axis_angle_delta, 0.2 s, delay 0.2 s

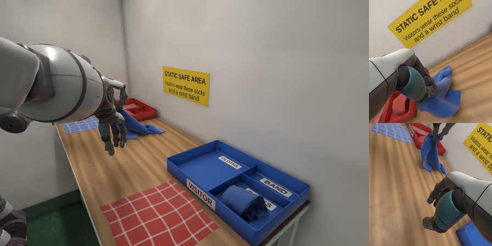R 467 -236 121, 1 0 -100, 67 75 1, 39, tips 22 28 153, 30 87 154, 6 88 154. L 602 64 186, 16 1 -99, -98 -6 -16, 0, tips 19 -48 153, 30 -56 153, 5 -65 154. Base. Camera 282 -935 477, 55 75 -36, 81 -59 1

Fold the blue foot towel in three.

right position: 0.0 0.0 0.0; gripper: 3.9; thumb: 0.0 0.0 0.0; index: 0.0 0.0 0.0; middle: 0.0 0.0 0.0
left position: 0.1 -0.1 0.1; thumb: 0.6 -3.0 -1.3; index: -0.2 1.7 -0.9; middle: 0.1 1.1 -0.6
base: 0.0 0.0 0.0
